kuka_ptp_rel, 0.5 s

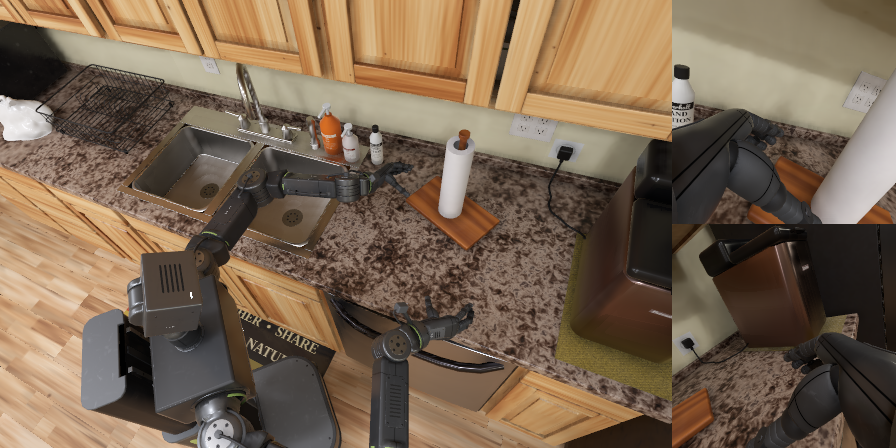R joints 87 48 -84 112 -154 58 -39, 631 -106 142, 57 68 -47, 79 -62 6, 81, tips 13 -11 103, 18 89 104, 3 90 105, -10 90 102, -23 87 86. L joints 81 53 -74 93 28 -58 132, 711 284 145, 76 -42 -49, -51 -86 -5, 81, tips 13 11 103, 18 -90 104, 3 -90 105, -11 -90 102, -24 -88 86. Torso joints 650. Camera 356 -423 1076, 9 57 -82, 93 -34 -13

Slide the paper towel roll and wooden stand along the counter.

END
